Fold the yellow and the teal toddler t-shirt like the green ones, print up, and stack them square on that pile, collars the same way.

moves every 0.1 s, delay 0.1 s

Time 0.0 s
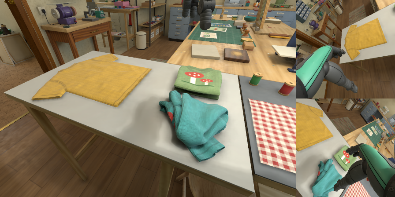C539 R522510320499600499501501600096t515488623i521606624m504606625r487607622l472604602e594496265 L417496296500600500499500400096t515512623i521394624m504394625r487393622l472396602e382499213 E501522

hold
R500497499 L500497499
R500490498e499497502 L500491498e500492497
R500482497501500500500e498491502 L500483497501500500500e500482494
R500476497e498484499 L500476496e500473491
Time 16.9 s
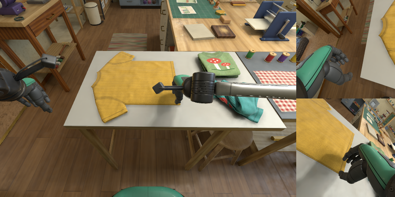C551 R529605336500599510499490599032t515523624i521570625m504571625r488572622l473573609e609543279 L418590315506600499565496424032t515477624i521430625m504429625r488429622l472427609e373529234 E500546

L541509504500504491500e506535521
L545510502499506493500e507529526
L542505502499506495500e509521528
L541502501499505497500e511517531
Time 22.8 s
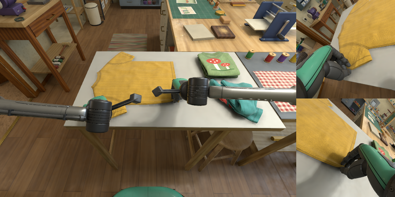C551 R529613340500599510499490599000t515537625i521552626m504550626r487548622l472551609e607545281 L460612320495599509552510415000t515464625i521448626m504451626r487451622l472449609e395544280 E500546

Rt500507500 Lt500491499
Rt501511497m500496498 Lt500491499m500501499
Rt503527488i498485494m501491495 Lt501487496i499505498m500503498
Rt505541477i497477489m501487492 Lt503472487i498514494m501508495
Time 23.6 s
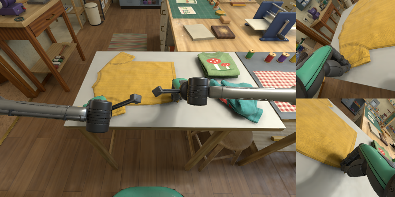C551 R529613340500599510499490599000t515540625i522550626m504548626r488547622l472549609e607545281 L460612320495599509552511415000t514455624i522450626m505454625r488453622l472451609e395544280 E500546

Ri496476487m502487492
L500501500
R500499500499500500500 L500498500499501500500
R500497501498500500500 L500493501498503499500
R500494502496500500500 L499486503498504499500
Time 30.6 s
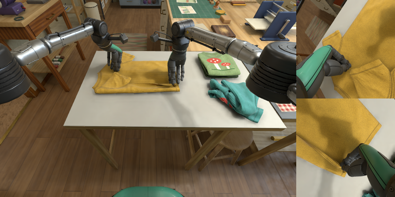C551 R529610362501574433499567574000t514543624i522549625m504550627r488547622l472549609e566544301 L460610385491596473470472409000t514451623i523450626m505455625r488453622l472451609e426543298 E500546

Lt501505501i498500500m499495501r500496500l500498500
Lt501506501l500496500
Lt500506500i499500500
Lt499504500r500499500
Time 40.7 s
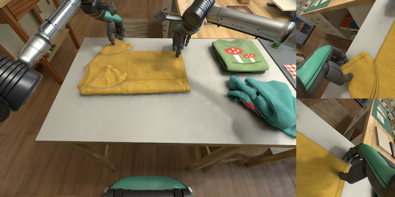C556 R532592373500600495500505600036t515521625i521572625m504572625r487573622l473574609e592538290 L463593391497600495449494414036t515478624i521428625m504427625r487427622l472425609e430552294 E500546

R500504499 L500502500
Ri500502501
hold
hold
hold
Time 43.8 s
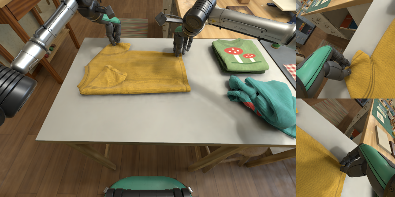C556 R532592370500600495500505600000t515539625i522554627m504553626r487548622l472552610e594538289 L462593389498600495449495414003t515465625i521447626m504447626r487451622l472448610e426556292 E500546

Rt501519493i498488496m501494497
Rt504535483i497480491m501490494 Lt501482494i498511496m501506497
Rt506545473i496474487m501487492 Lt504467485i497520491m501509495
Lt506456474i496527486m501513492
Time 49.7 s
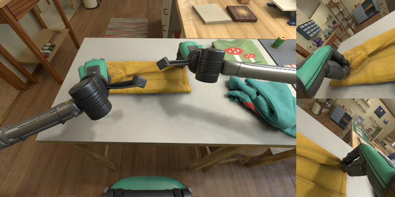C556 R532590350500594535500465594000t514543624i522554626m505555626r487552622l472554610e610542275 L462588329486592538531540414000t515461624i522447626m503449625r487447622l471446610e399577259 E500546

R501496499498500500500t501478501i500517498m500514500r501509499l501509499 L500496499497500499500t500520502i499482499m501485501r501491499
R500497498497500500500t500491501i500507500m500508501r501506500l502506499 L500496499497500499500t500509500i500493499m500494500r501495499l502495499
R500498498t500498500i500501500 L501497498497500499500t500502500i500499500
R500498497498500500500i500498501 L501497498497500499500
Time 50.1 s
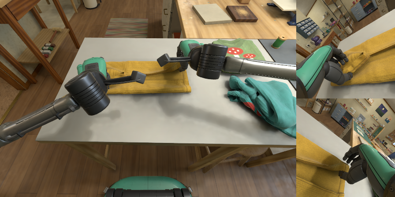C556 R532588349500594533500467594035t515522624i521572625m504571625r487568621l472570609e610541275 L462587328488593533532535412035t515478624i521428625m504430625r487431622l472430609e400577261 E500546

R500498497497500500500m500499500r500501500l500501500 L501497498498500499500r500499500l500499500
R500498497497500500500t500501500 L500497498498500499500t500499500i500501500e500497504
R500498497498500500500 L500497498497500499500e500497504
R500498496498500500500 L501498497497500499500
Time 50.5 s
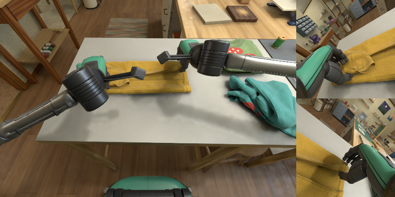C556 R532588348500596529500471596033t515523624i521571625m504571625r488571622l473573609e610540275 L463586327489595530532532411033t515477624i521429626m504430625r487430621l473427609e401576262 E500546

R500498496497500500500 L502497497497500499500
R500499496 L501498497497500500500
R500499497 L500498498
hold
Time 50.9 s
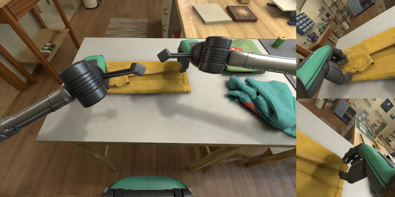C556 R532587346500596526500474596032t515523624i521571625m504570625r488571622l472573609e610540275 L463585326490596526533527410033t515477624i521429626m504430625r487429621l473427609e401576263 E500546

hold
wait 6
R499500501498500500500
R499500503495500500500
R499500504493500500500
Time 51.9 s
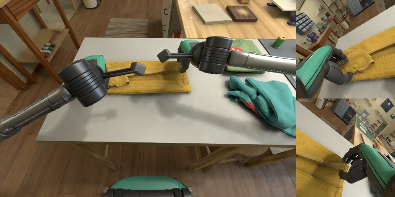C556 R532587346500597525500475597032t515523624i521570625m504570625r488571622l472573609e610540275 L463585326490596525533527409033t515477624i521429626m504430625r487429621l473427609e402576263 E500546

R499500505491500500500
R499500504490500500500
R499499504489500500500 L501499499
R499500503488500499500
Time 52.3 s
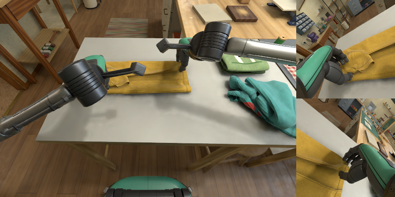C556 R531588347500599514500486599032t515523624i521570625m504570625r488571622l472573609e608538278 L463585326490596525533527409033t515477624i521429626m504430625r487429621l473427609e402576263 E500546

R499501502488500499500
R500502500488500500500
R500502497489500500500
R501501493491500500500
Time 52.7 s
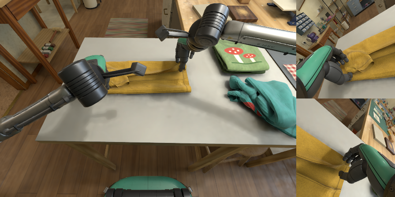C556 R531588347500600497500503600032t515523624i521570625m504570625r488571622l472573609e605537281 L464585325490596525533527409033t515477624i521429626m504430625r487429621l473427609e402576263 E500546

R501501490493500500500
R500501489495500500500
R500501488
R500500489e505496496
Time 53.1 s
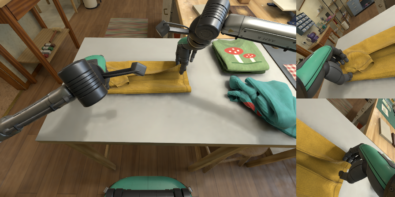C556 R531589344500599486500514599032t515523624i521570625m504570625r488571622l472573609e605536281 L464585325490596525533527409033t515477624i521429626m504430625r487429621l473427609e402576263 E500546

R501500489
R500499489
R500500488
R500500489
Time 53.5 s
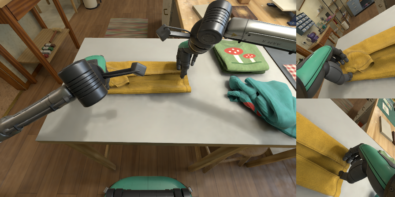C556 R531589339500599486500514599032t515523624i521570625m504570625r488571622l472573609e606536280 L464585325490596525533527409033t515477624i521429626m504430625r487429621l473427609e402576263 E500546

R500500490
R500499492
R500499494
hold
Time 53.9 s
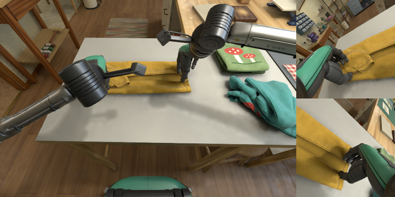C556 R531589335500599486500514599032t515523624i521570625m504570625r488571622l472573609e608536279 L464585325490596525533527409033t515477624i521429626m504430625r487429621l473427609e402576263 E500546

hold
hold
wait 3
R499497499500499500500 L499497501499502499500
R499494498500497500500 L498492502497505499500
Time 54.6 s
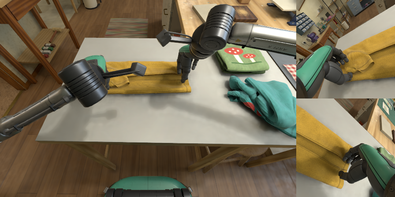C556 R531589334500599486500514599032t515523624i521570625m504570625r488571622l472573609e608536278 L464585325490596525533527409033t515477624i521429626m504430625r487429621l473427609e402576263 E500546

R498490496501495500500 L496487502496508499500
R498487495500494500500 L495484503495511499500
R497485495500493500500 L494483504493513499500
R496484496500493500500 L494482505492515499500
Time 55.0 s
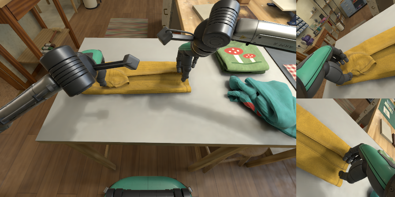C556 R531585333501599486494514599032t515523624i521570625m504570625r488571622l472573609e609534278 L462581326494598521523522405033t515477624i521429626m504430625r487429621l473427609e399574263 E500546

R494485496501491500500 L493483506494515499500
R494485497501489501500 L492485506497516499500
R494486496501488501500 L491487506498516500500
R494487497502487501500 L491487506499517500500
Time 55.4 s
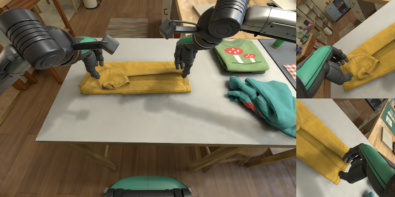C556 R529579332502599487481513597032t515523624i521570625m504570625r488571622l472573609e609532277 L460574328499599513503513401033t515477624i521429626m504430625r487429621l473427609e394569262 E500546

R494487497502487501500 L491487507500517500500
R494487497502487501500 L489488507499517500500
R493488497502487501500 L488488508499517500500
R492488497502487502500 L488488509499517500500
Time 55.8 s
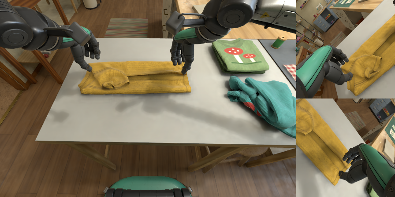C556 R526574331503599490464510593032t515523624i521570625m504570625r488571622l472573609e610531276 L456569331502599511479511403033t515477624i521429626m504430625r487429621l473427609e389564258 E500546

R492488497502487502500 L487489510500516500500
R493489497502487501500 L486490510500516500500
R493490497502487501500 L486491510500517500500
R492490497502488502500 L485491511500517500500
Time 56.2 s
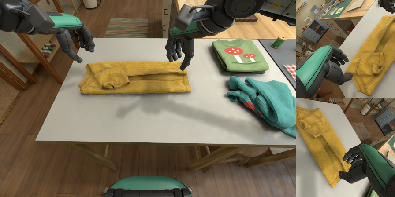C556 R523569330503600494447506584032t515523624i521570625m504570625r488571622l472573609e611531275 L451565335504599509456510411033t515477624i521429626m504430625r487429621l473427609e386561257 E500546

R492490497502488502500 L484493512499517501500
R492491497502487501500 L484494512499516501500
R492492498502488501500 L485495511499515500500
R492494498502489501500 L486496511500514500500
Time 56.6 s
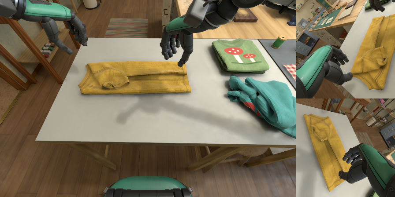C556 R520565329501600498433503574032t515523624i521570625m504570625r488571622l472573609e611530276 L445562339506600507436509424033t515477624i521429626m504430625r487429621l473427609e387559259 E500546

R493495498501492501500 L488498509500511501500
R496496499501494501500 L492499506500508501500
R498498499 L496499503
R500499499500499500500 L498499501
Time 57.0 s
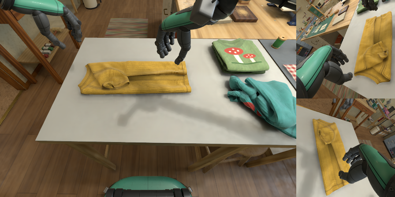C556 R517563328500600500424500565032t515523624i521570625m504570625r488571622l472573609e610530276 L440561343507600505424508435033t515477624i521429626m504430625r487429621l473427609e388559262 E500546

L500499499500500500500
L500500499
hold
R498500499499500501500e500497500
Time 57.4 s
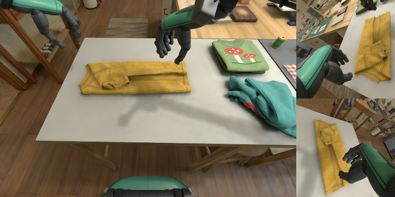C556 R517563328500600500423500564032t515523624i521570625m504570625r488571622l472573609e610530276 L439561343507600505424508436033t515477624i521429626m504430625r487429621l473427609e389559262 E500546

R494500497498500503500e499497501
R487499494495501506500e497498503
R480499489492501509500e496500504
R474497486489502512500e495500505
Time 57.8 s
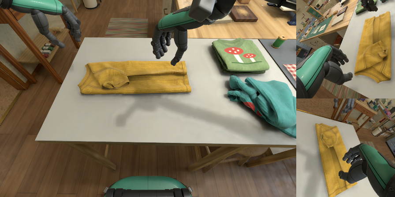C556 R513563326495600495424499565032t515523624i521570625m504570625r488571622l472573609e610530277 L439560343507600505424508436033t515477624i521429626m504430625r487429621l473427609e388559262 E500546

R468495481485502515500e495502506
R463492478481504518500e492501508
R459488476477505521500e490501509
R456483475474506522500e490501509
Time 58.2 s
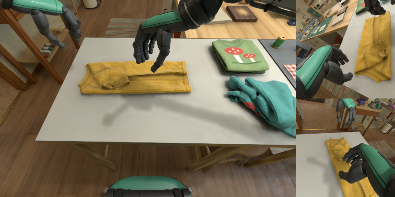C556 R498560317472592474427498568032t515523624i521570625m504570625r488571622l472573609e607530280 L439561343507600505424508436033t515477624i521429626m504430625r487429621l473427609e389559262 E500546

R454478475469508523500e488501511
R454473476464510524500e487501511
R454469480460511524500e485502512
R456464486456513524500e483501512
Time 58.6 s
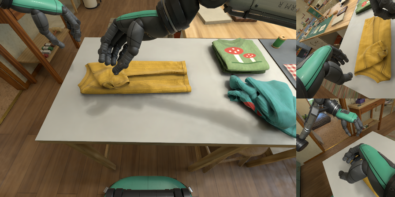C556 R479549306442559444435508576032t515523624i521570625m504570625r488571622l472573609e602530284 L439560343507600505424508436033t515477624i521429626m504430625r487429621l473427609e389559262 E500546

R458463494451515523500e483502512
R461464503446516521500e482502512
R465469514442518519500e478502513
R468478525439520517500e478502512
